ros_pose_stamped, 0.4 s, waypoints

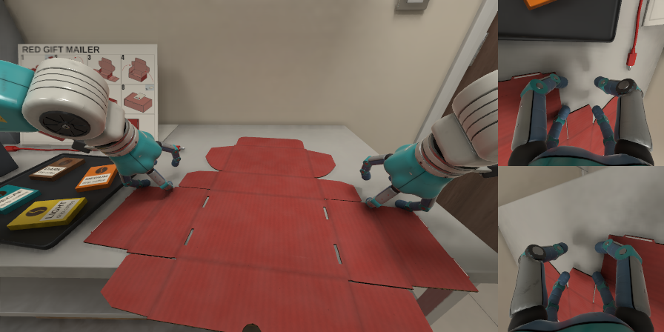R 456 -258 826, 55 -6 -84, -50 77 -39, 56, tips 0 -34 123, 36 0 123, 0 35 123, -35 0 123. L 515 193 825, 55 -6 -83, 67 63 39, 55, tips 0 35 123, 34 0 123, 0 -34 123, -35 0 123. Base. Head 0 32. Camera 166 0 1055, 85 0 -52, 0 -100 0
right_pose: {position: {x: 0.4561, y: -0.2585, z: 0.8256}, orientation: {x: -0.314, y: 0.905, z: -0.125, w: 0.258}}
right_gripper: {position: 0.0559}
right_thumb: {thumb_x: 0.0000, thumb_y: -0.0344, thumb_z: 0.1231}
right_index: {index_x: 0.0357, index_y: 0.0000, index_z: 0.1231}
right_middle: {middle_x: 0.0000, middle_y: 0.0349, middle_z: 0.1233}
right_ring: {ring_x: -0.0345, ring_y: 0.0000, ring_z: 0.1231}
left_pose: {position: {x: 0.5153, y: 0.1928, z: 0.8249}, orientation: {x: 0.417, y: 0.861, z: 0.095, w: 0.275}}
left_gripper: {position: 0.0552}
left_thumb: {thumb_x: 0.0000, thumb_y: 0.0346, thumb_z: 0.1233}
left_index: {index_x: 0.0341, index_y: 0.0000, index_z: 0.1228}
left_middle: {middle_x: 0.0000, middle_y: -0.0340, middle_z: 0.1228}
left_ring: {ring_x: -0.0346, ring_y: 0.0000, ring_z: 0.1233}
base: {forward: 0.0000, left: 0.0000, turn_left: 0.000}
head: {pan: -0.002, tilt: 0.551}

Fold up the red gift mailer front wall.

right_pose: {position: {x: 0.4470, y: -0.2470, z: 0.8205}, orientation: {x: -0.358, y: 0.889, z: -0.113, w: 0.261}}
right_gripper: {position: 0.0640}
right_thumb: {thumb_x: 0.0000, thumb_y: -0.0346, thumb_z: 0.1231}
right_index: {index_x: 0.0422, index_y: 0.0000, index_z: 0.1251}
right_middle: {middle_x: 0.0000, middle_y: 0.0422, middle_z: 0.1242}
right_ring: {ring_x: -0.0348, ring_y: 0.0000, ring_z: 0.1232}
left_pose: {position: {x: 0.4637, y: 0.2090, z: 0.8184}, orientation: {x: 0.376, y: 0.882, z: 0.109, w: 0.264}}
left_gripper: {position: 0.0626}
left_thumb: {thumb_x: 0.0000, thumb_y: 0.0348, thumb_z: 0.1233}
left_index: {index_x: 0.0402, index_y: 0.0000, index_z: 0.1239}
left_middle: {middle_x: 0.0000, middle_y: -0.0412, middle_z: 0.1239}
left_ring: {ring_x: -0.0352, ring_y: 0.0000, ring_z: 0.1236}
